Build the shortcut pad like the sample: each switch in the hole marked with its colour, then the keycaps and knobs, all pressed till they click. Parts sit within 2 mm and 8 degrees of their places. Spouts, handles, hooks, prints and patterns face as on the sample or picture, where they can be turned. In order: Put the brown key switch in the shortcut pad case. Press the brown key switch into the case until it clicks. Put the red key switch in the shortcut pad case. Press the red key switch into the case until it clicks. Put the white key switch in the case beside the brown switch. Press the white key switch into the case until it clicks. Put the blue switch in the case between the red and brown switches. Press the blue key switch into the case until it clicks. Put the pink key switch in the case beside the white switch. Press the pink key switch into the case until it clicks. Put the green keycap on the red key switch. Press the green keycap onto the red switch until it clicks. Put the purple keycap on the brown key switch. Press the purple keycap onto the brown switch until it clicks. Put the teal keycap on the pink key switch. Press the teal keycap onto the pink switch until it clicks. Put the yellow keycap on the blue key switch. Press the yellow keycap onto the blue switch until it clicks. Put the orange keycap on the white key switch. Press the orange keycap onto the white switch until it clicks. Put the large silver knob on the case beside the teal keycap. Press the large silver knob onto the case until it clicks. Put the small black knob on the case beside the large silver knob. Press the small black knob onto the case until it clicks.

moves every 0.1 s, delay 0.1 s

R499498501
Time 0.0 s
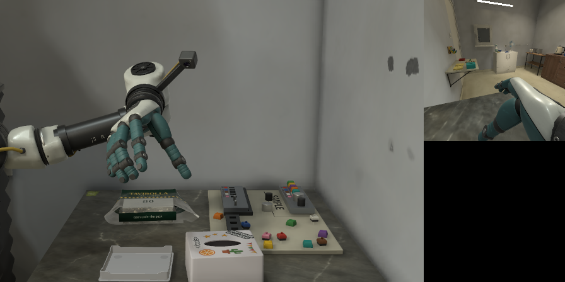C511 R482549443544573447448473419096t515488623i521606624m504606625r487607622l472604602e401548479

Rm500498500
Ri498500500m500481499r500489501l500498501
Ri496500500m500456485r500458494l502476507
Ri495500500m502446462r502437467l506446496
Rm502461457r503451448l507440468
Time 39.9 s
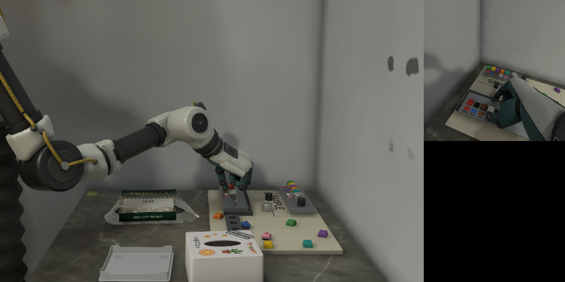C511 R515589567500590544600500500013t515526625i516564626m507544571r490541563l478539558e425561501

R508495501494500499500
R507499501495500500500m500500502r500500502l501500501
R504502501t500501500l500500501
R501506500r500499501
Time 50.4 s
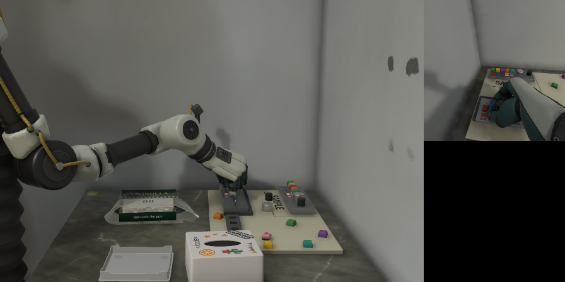C511 R514592577509581558599500485005t515531625i516558626m506544571r490541563l478539557e419562507

R499499500i500498499l501500499
Rt500501500i500499500l500500499
Rt500499500i500501500l500500501
Rt500496500i500503500l500500501
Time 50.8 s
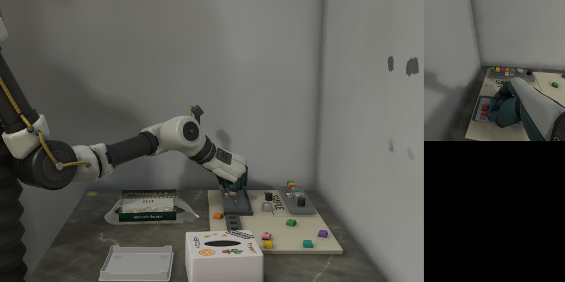C511 R514592577509581558599500485006t516530625i516559626m506544571r490541563l478539557e419562507

Rt500495500i500505500
Ri499504500
hold
Rt499498500
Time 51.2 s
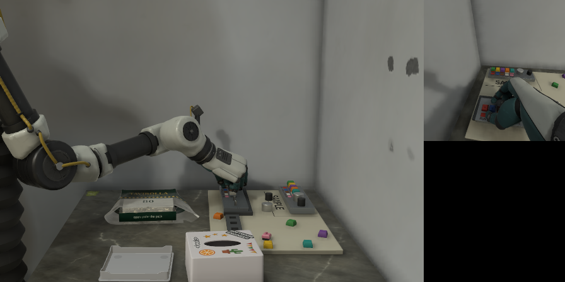C511 R514592577509581558599500485013t516525625i515562626m506544571r490541563l478539558e419562507

hold
Ri500502500
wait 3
R499492500496500500500
R500487500492500501500
R503486501489500501500t500502500i500502500m500500501r500500501
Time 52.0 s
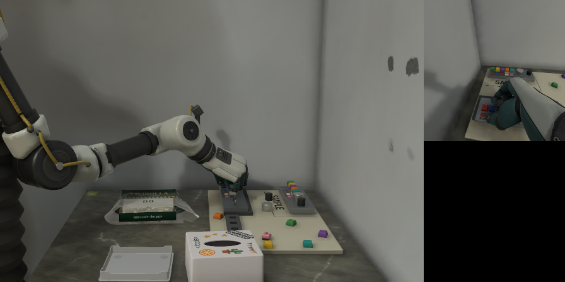C511 R514591577508583555599500485014t515525625i515564626m506544571r490541563l478539558e420562508

R506491500487500502500t500504500m500500502r500500502l501500501
R508495499488500502500
R508498499490500501500m500500502r500500502l500500501
R504503499494500500500i499500500l500500501
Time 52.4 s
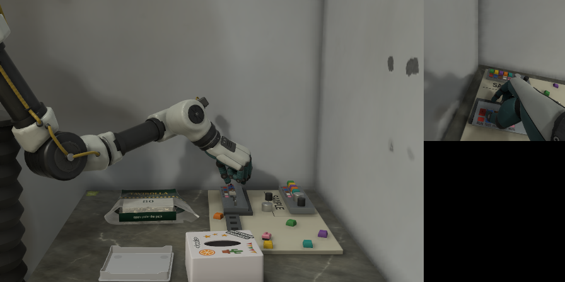C511 R517589576506591541599500485011t515528625i516565626m506544573r490541564l479539559e425558515

R500506499497500500500r500499501
R498508498
R497511498t499500500i500499500
R497514498
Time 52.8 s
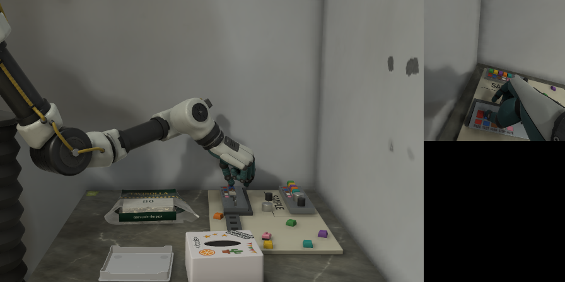C511 R518590576506592538599500485010t517529624i515566626m506544574r490540566l478539559e425557515

R498515498t497500500
R499513499
R499509501t494499501
R500505502t493499501
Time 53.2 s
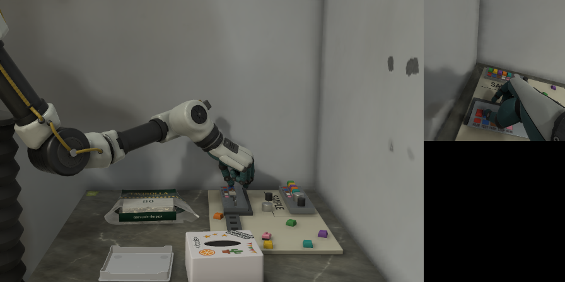C511 R518591575506592538599500485010t519529624i515565626m506544574r490540566l478539559e425557515

R500502502t492499501
R499502501t493499500
hold
Rt494500499
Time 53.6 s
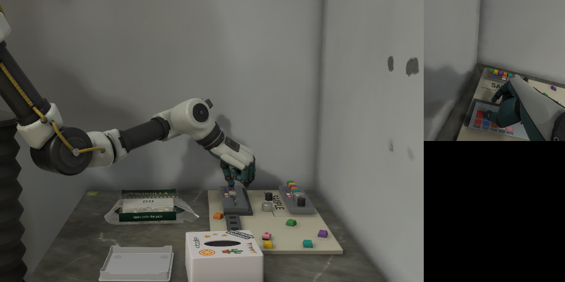C511 R518590576505592538599500485011t515528625i515565626m506544574r490540566l478539559e425557515

hold
hold
R498498499t495498500i500502500
R498493499
R499489498t496497500
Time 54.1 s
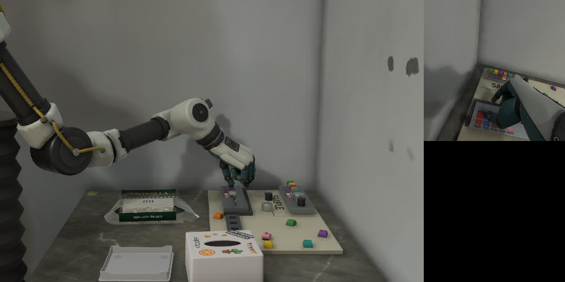C511 R518590576505593537599500485012t512528624i515566626m506544574r490540566l478539559e425557515

R499486496t502499500
R500485487500501499500t504500500
R501485476501502500500t504501500
R503487463501503500500
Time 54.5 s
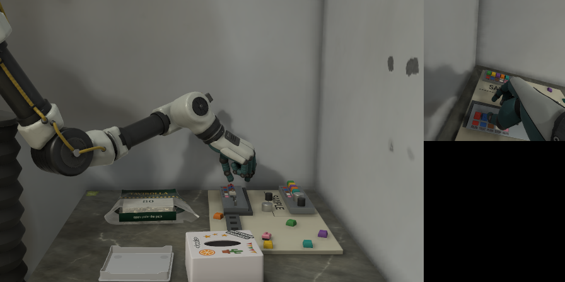C511 R518585572506593537599500484014t513526624i515566626m506544574r490540566l478539559e426558511

R505490454501503500500
R505494449500503500500
R505496448500503500500
R505497448501503500500
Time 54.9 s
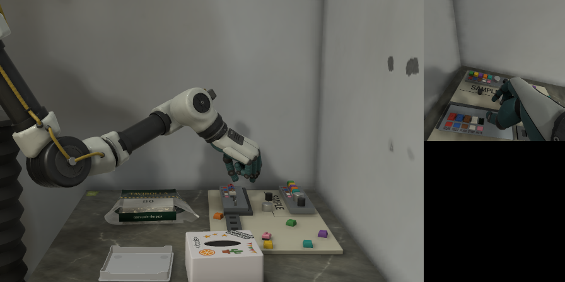C511 R521582553508592538598500480013t514527624i515566626m506544574r490540566l478539559e429560492

R505498448501502500500
R506498447500502500500
R506499448500503500500
R505500448501503500500
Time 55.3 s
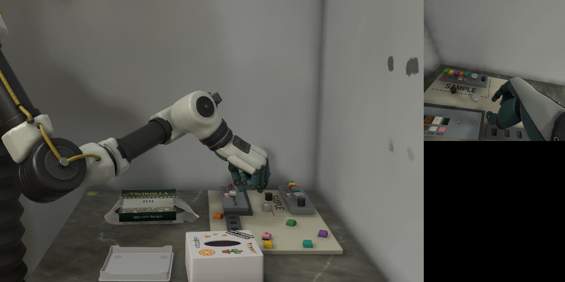C511 R523582531509592538597500476013t514527624i515566626m506544574r490540566l478539559e433554466

R505502448501503499500
R505504451500503499500
R505507456500503500500
R503511467
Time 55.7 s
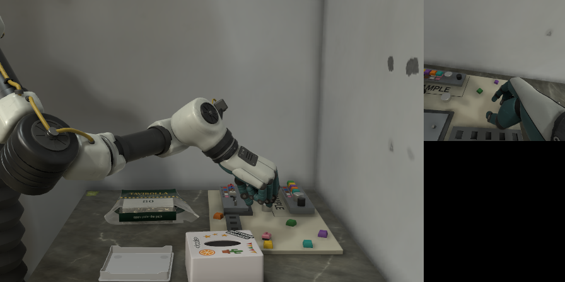C511 R526584510512591539596500472013t514527624i515566626m506544574r490540566l478539559e436537441

R502514478500502500500
R501513489
R500509496
R499504500
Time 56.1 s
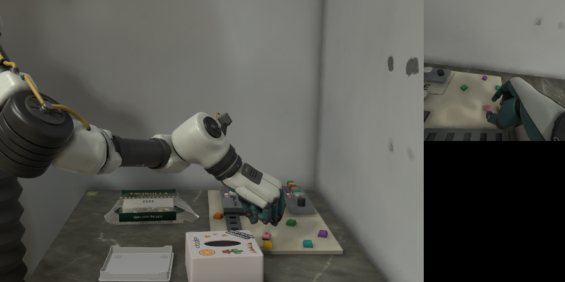C511 R527589502512591539595500470013t514527624i515566626m506544574r490540566l478539559e435535438

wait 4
R500499500
hold
R500499501
hold
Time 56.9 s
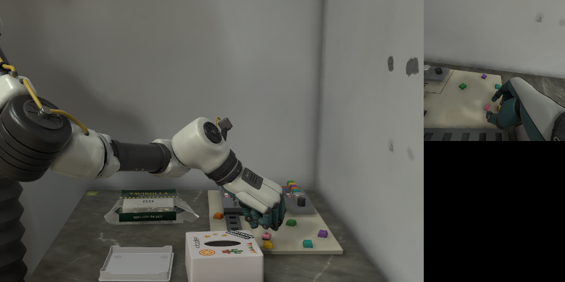C511 R527590502512591539595500470013t514527624i515566626m506544574r490540566l478539559e435536439

hold
hold
R501502503
R502506505
